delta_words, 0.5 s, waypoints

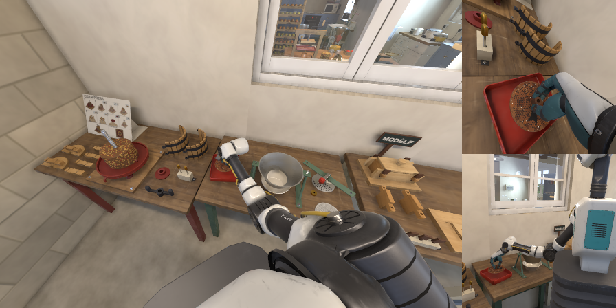R -35 680 579, 0 100 0, -57 0 82, 11, tips 15 33 124, 23 58 126, 6 59 125, -10 43 56, -22 42 51. Base. Head -29 47. Camera 760, 0 73 69, 100 0 0

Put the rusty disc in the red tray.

R right 1 down 10 tipaway 0 close 11t502523491i497486494m499488494r500499500l500500500 B499500500
